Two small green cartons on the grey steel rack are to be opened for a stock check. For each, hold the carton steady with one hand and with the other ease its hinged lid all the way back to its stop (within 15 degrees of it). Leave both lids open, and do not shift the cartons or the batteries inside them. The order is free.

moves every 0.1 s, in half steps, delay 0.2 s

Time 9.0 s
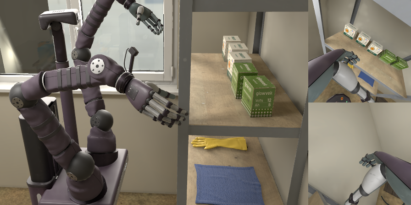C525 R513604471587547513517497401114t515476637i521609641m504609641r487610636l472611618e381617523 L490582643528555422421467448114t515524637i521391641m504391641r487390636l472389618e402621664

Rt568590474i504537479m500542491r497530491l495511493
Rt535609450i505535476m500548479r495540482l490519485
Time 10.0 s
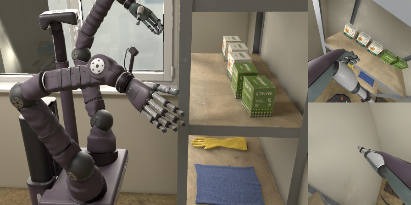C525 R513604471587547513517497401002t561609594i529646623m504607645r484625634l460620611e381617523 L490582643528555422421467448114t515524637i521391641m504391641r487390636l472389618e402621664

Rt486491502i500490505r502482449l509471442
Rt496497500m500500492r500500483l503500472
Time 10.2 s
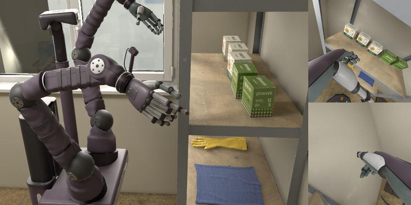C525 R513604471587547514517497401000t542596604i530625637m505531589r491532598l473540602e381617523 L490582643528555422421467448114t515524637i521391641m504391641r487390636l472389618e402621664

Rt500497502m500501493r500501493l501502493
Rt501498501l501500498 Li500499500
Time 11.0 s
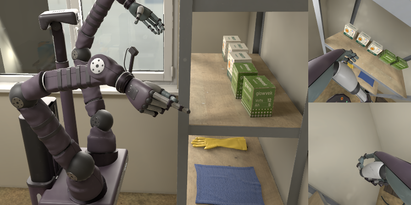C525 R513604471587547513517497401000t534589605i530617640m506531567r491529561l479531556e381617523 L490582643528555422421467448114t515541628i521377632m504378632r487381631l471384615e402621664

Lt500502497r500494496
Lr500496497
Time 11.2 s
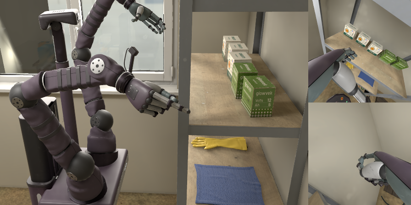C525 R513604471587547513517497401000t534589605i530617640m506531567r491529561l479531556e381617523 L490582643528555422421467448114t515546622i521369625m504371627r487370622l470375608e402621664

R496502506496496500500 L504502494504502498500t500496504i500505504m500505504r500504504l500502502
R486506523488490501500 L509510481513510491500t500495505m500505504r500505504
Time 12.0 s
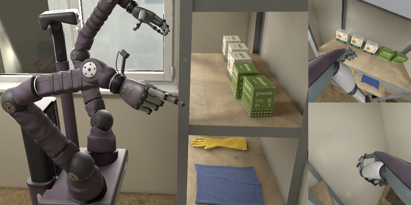C525 R505607484584551520536476410000t534589605i530617640m506532567r491529561l479531556e366627521 L494590635524570433409492460114t515542626i521373629m504373629r487373625l470373607e399624667

R451526600442450500500e443578410 L549560430567546461500t500499501m500501501
R461522599440450502500 L553558432567546461500i500499499
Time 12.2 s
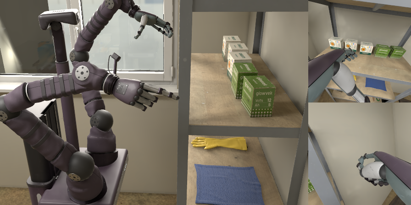C525 R500609493580555523548462421000t534589605i530617640m506532567r491529561l479531556e359634517 L497595629524579444404510473114t515542626i521375630m504374629r487373625l470373607e399625668

R473520596438450505500 L555556436567546463500i500499500e519502517
R489516595436450505500 L560556439569546463500e527498514
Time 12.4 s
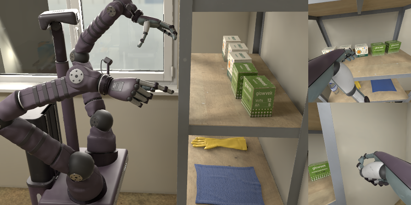C525 R495612502577559524559449437000t534589605i530617640m506532567r491529561l479531556e355640509 L501601624527586457404525490114t515542626i521375630m504374630r487373625l470373607e399625669

R505512592434452505500 L562554443567546463500
R525508588434456505500 L566550447567546463500
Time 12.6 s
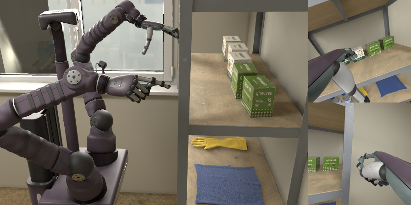C525 R492614511573565523567440457000t534589605i530617640m506532567r491529561l479531556e356643500 L506606619532591472407536510114t515541627i521374630m504374630r487373625l470373607e402625671

R542502585434460505500 L568548449565548461500
R558498582436464507500 L573544451565550461500
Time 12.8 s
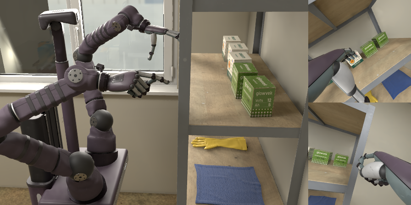C525 R493615518569570520573435479000t534589605i530617640m506532567r491529561l479531556e360642492 L512611615539591486414542531114t515541627i521374630m504374630r487373625l470373607e405624671

R572494579438470507500 L575542450565550461500
R584490574440474506500 L579540450565550461500
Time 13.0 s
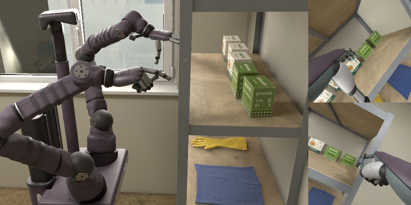C525 R496616525565574513575434501000t534589605i530617640m506532567r491529561l479531556e368638488 L519614611548588498425542551114t515541627i521374630m504374630r487373625l470373607e408623671

R593486569442478504500 L579536450563548459500
R601484565446482506500 L578534448563548457500
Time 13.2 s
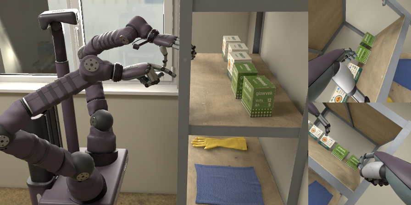C525 R503615531563578504575438520000t534589605i530617640m506532567r491529561l479531556e377631487 L526618607558581507439538570114t515541627i521374630m504374630r487373625l470373607e412622670

R605482562448484506500 L578530446563548455500
R607480560450486506500 L580528444563546453500
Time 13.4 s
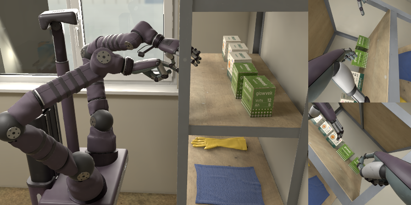C525 R511614537562579495575444536000t534589605i530617640m506532567r491529561l479531556e387624489 L533620603569571512455530584114t515541627i521374630m504374630r487373625l470373607e416620669

R608478556452488506500 L580524440563546451500
R608476554454490507500 L578522438563544451500
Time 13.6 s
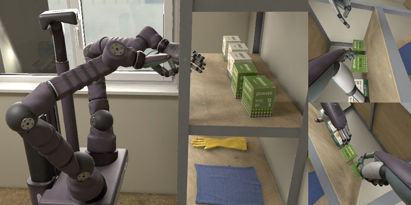C525 R520613542560578485574452547000t534589605i530617640m506532567r491529561l479531556e399618493 L541622598580559514471517594114t515541627i521374630m504374630r487373625l470373607e420618667

R606476552458490507500 L576518436560542449500
R602476551460490507500 L570516437557538452500
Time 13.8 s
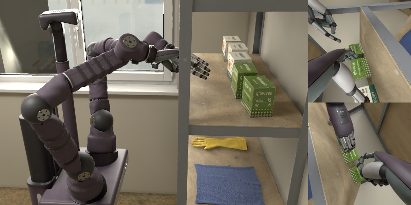C525 R529611546559577476573461556000t534589605i530617640m506532567r491529561l479531556e411614498 L548624593589544512486502599114t515541627i521374630m504374630r487373625l470373607e424616664

R589480544466492506500 L560514441549534456500
R573482535472494504500 L545510453539528463500
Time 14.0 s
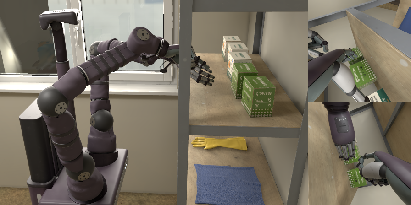C525 R539608550558575468572471563000t534589605i530617640m506532567r491529561l479531556e423611503 L556625587595529507497485599114t515541627i521374630m504374630r487373625l470373607e429614660

R550486524482494503500 L530506466528520474500
R525490514490496501500 L515502481517510485500
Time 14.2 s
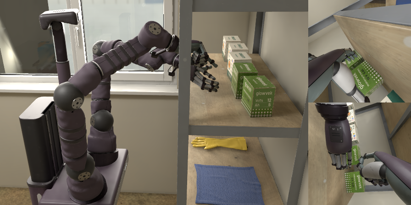C525 R547607554557573462571479567000t534589605i530617640m506532567r491529561l479531556e432611508 L561625582599516501504471596114t515541627i521374630m504374630r487373625l470373607e432613656

L503498490
hold
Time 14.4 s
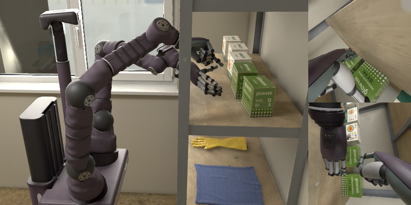C525 R551606556557572459571484569000t534589605i530617640m506532567r491529561l479531556e436611511 L564626579600509496507463593114t515541627i521374630m504374630r487373625l470373607e434613654

hold
hold
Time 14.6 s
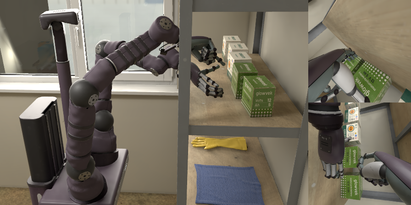C525 R552605556557571459570485570000t534589605i530617640m506532567r491529561l479531556e437611511 L564626578600507496507461592114t515541627i521374630m504374630r487373625l470373607e434613654

hold
hold
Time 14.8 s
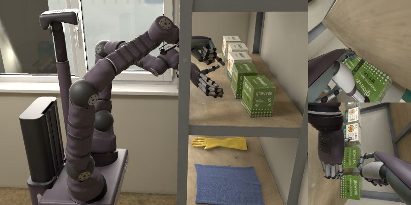C525 R552605556557571459570484570000t534589605i530617640m506532567r491529561l479531556e437611511 L564626578600507496507461592114t515541627i521374630m504374630r487373625l470373607e434613654

R496498498
R494496498 L494496500
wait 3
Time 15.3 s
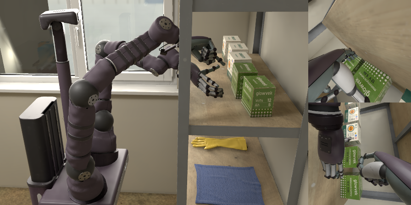C525 R552605556557571459570484570000t534589605i530617640m506532567r491529561l479531556e436611511 L564625578600507496507461592114t515541627i521374630m504374630r487373625l470373607e434613654

hold
L516496495
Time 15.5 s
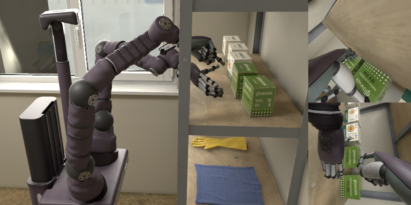C525 R552605556557571459570484570000t534589605i530617640m506532567r491529561l479531556e436611511 L564625578600507496507461592114t515541627i521374630m504374630r487373625l470373607e434613654

L535494491
R500502496 L551496490
R506506494 L558500492
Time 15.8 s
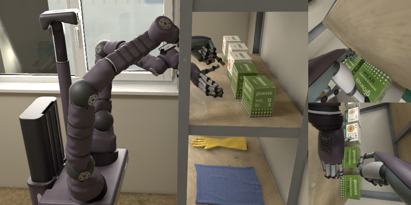C525 R552605556557571459570484570000t534589605i530617640m506532567r491529561l479531556e436611511 L566625578600507496507461592114t515541627i521374630m504374630r487373625l470373607e436612652

R509510491 L554502494
R513514491 L548500496
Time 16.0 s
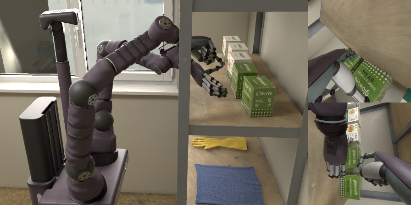C525 R552605556557571459570484570000t534589605i530617640m506532567r491529561l479531556e436611511 L571625577600507496507461592114t515541627i521374630m504374630r487373625l470373607e439611648

R515516489 L538500497
R517518489 L528498498
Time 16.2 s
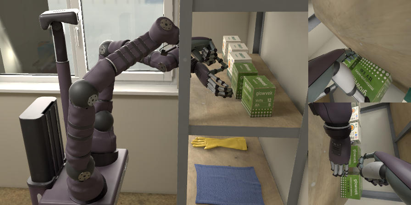C525 R553606555557571459570484570000t534589605i530617640m506532567r491529561l479531556e437611510 L576625577600507496507461592114t515541627i521374630m504374630r487373625l470373607e442611644

R517516487 L516498499
R517518489 Lt500496504i500506505m500506505r500506505l501507505
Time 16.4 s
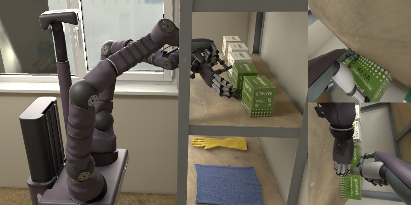C525 R555608554557571459570484569000t534589605i530617640m506532567r491529561l479531556e437611510 L579625576600507496507461592114t515541627i521374630m504374630r487373625l470373607e445611643

R515516489 Lt500488508i500512508m500512508r500512508l502513509
R516514493 Lt500491506i500513508m500513508r500513508l502513509
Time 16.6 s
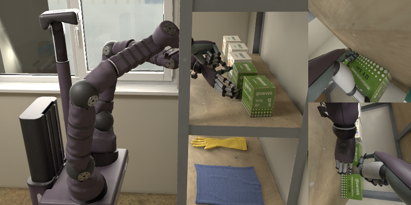C525 R557610553557571459570484570000t534589605i530617640m506532567r491529561l479531556e437611510 L581625576600507496507461592114t515541627i521374630m504374630r487373625l470373607e445611642

R514510493 Lt500502497i500513506m500513506r500513506l501510506
R514508495 Li500501499m500512503r500512503l501506503
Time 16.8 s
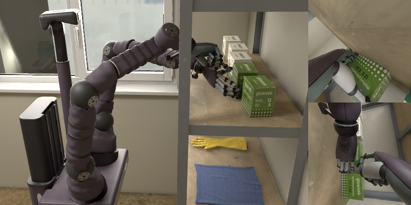C525 R558611552557571459570484570000t534589605i530617640m506532567r491529561l479531556e438611510 L581625577600507496507461592114t516537630i521381635m504382636r487381631l472386616e445611642

R514504497 L496498500t499501499i500503501m500501500r500504502l500501500
R512500499 Lt499490506i500504501m500497499l500496498
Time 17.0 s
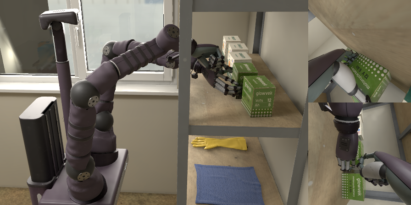C525 R560612551557571459570484570000t534589605i530617640m506532567r491529561l479531556e438611510 L581625576600507496507461592114t516539628i521384637m504389639r487389635l472392620e445611642

R512496501 Lt499481510i500510503m500499499
R510494501 L494498500t499478510i500515504m500505500
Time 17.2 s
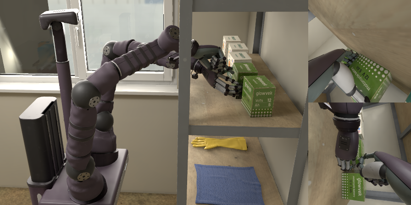C525 R561613551557571459570484570000t534589605i530617640m506532567r491529561l479531556e439611510 L581625576600507496507461592114t516540628i521383637m504390639r487392636l473396622e445611642

R508490499 Lt498484507i500517504m500508501
R504482498 Lt495487505i500521505m501511501r500501500l500501500
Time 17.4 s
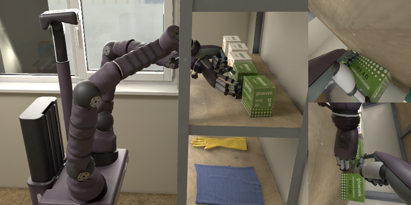C525 R562612551557571459570484570000t534589605i530617640m506532567r491529561l479531556e441611511 L580625577600507496506461592114t518531633i521382636m504388639r487391636l472390619e445611642

R504476498500502496500
R504472498499502492500i498503499 Lt494488504m501510501
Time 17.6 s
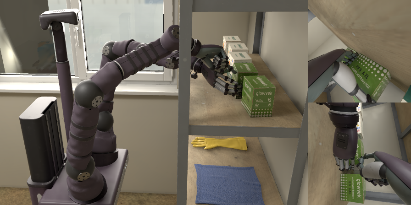C525 R563612551557571459570484570000t534589605i531616641m506532567r491529561l479531556e441612511 L580625577600507496506462592114t519529635i521382637m504388639r487391636l472390618e445611642

R506470498501502490500
R506472498501500490500 L496500498502502500500t493488503
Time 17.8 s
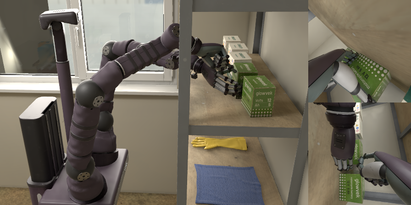C525 R564610551558570458570484570000t534589605i531616641m506532567r491529561l479531556e442612512 L580625577600507496506462592114t519530635i520383637m504389639r487392636l472391619e445611642

R510472497501500488500
R508474499501502488500
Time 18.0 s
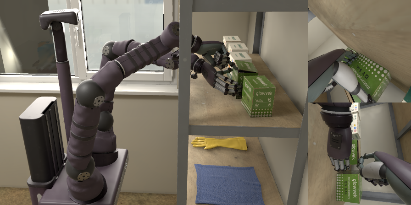C525 R564607551560569459569482570000t534589605i530616641m506532567r491529561l479531556e442612512 L580625577600507496506462592114t518530635i520383637m504389639r487392636l472391619e445611642

R490482499i499503499 Lt493490503i501520504m501510501
R470490500 L496498496
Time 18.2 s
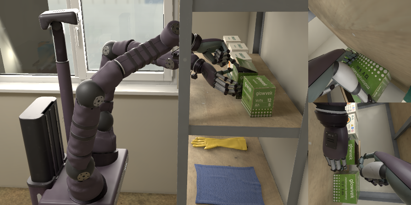C525 R565604551562567459569479570000t534589605i529617641m506532567r491529561l479531556e442612512 L580625577600506496506462592114t518529635i520383637m504389639r487392636l472391619e445611642

R466494501i500500499
Ri501499500
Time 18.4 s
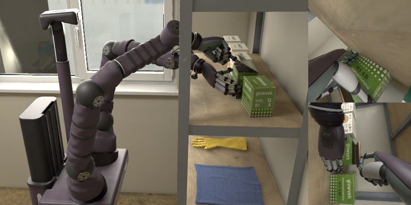C525 R565603551563566459569477569000t534589605i529619640m506532567r491529561l479531556e440611511 L580625577600507496506462592114t518529635i520383637m504389639r487392636l472391619e445611643

Lt492490503
L498498498
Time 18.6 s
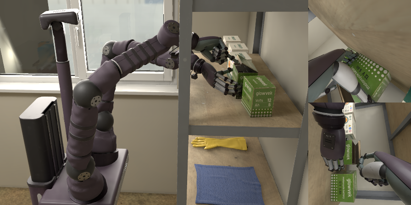C525 R562603551563565459569477569000t534589605i529618640m506532567r491529561l479531556e438611510 L580625577600507496506462592114t518530634i521383637m504389639r487392636l472391619e445611642

hold
hold
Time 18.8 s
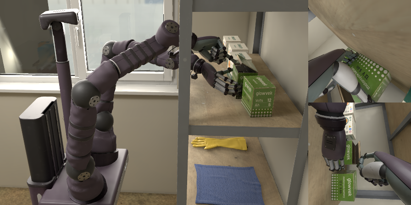C525 R562603551563565459569477569000t534589605i530618640m506532567r491529561l479531556e438611511 L580625577600507496506462592114t517530634i521383637m504389639r487392636l472391619e445611642

hold
R498514500 Lt491491503i501520505
R500528500
R512532497500500498500
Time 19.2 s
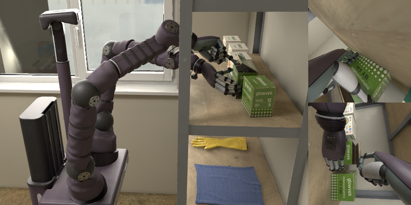C525 R561603551563565459569477569000t534589605i530618640m506532567r491529561l479531556e438611510 L580625577600507496506463592114t517530634i521383637m504389639r487392636l472391619e445611643

R524524496500500496500
R534510498500500494500
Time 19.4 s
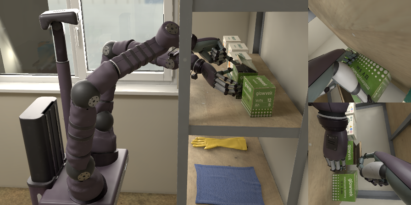C525 R562606551563565459569477569000t534589605i530618640m506532567r491529561l479531556e438611510 L580625576600507496506463593114t517532634i521384638m504390639r487392636l472391619e445611643

R538496497501500492500
R536480497501500492500
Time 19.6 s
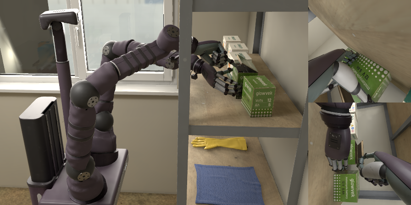C525 R564608551564565459568476569000t534589605i530618640m506532567r491529561l479531556e439611510 L580625576600507496506463593114t517532634i521384638m504390639r487392636l472391619e445611642

R536470497501498492500 Lt491491502i501519504m501508501
R538466497501500492500
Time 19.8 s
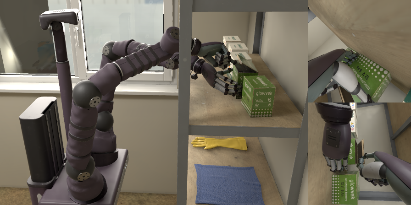C525 R568607551566563459568474569000t534589605i530618640m506532567r491529561l479531556e441612511 L580625576600507496506463593114t516532634i521384638m504390639r487392636l472391619e445611643

R540468497501500490500
R544474497499500490500
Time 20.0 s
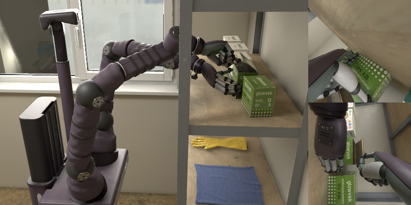C525 R571605551567562459567473569000t534589605i530618640m506532567r491529561l479531556e444612512 L580625576600507496506463593114t516532634i521384638m504390640r487392636l472391619e445611643

R548478496499500490500
R552486496
